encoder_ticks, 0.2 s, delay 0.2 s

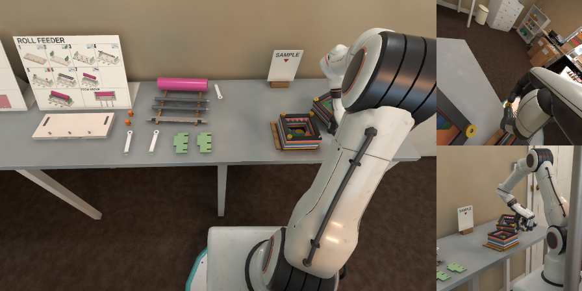R joints 22 26 97 -59 98 108, 476 -291 849, 0 0 -100, -85 -52 -1, 2, tips 25 50 154, 26 82 156, 9 64 89, -14 61 79, -31 59 72. Torso joints 417. Base. Head 0 54. Camera 14 155 1473, 58 0 -81, 0 -100 0
2293,2348,3156,1381,3163,3276,2,25,50,154,26,82,156,9,64,89,-14,61,79,-31,59,72,417,0,0,2048,2047,2666

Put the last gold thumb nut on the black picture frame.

2250,2262,3255,1352,3057,3217,0,26,54,152,27,78,154,9,63,89,-14,61,79,-30,59,73,417,0,0,2048,2047,2666
